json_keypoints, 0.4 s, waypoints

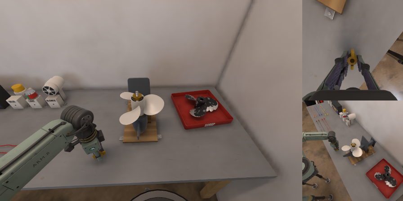R 462 282 47, 0 0 -100, -79 -61 0, 23. Base. Head 9 41. Camera 239 13 596, 74 12 -66, 16 -99 0
{"arm": {"points": [461.7, 281.9, 167.4, 478.8, 295.3, 47.4, 444.5, 269.0, 47.3]}, "base": [0.0, 0.0, 0.000], "head": [0.157, 0.722]}

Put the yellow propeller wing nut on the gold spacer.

{"arm": {"points": [462.9, 282.1, 270.1, 475.9, 292.3, 150.1, 449.3, 271.9, 150.2]}, "base": [-0.2, 0.1, 0.000], "head": [0.155, 0.721]}
